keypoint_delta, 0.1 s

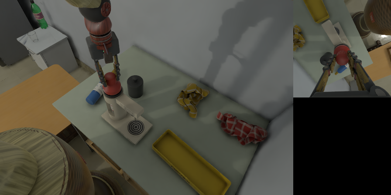R -131 513 462, 0 100 0, -92 0 -39, 39. Camera 801, 1 81 58, 100 -2 0

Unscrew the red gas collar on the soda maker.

R499500500459499493543500506
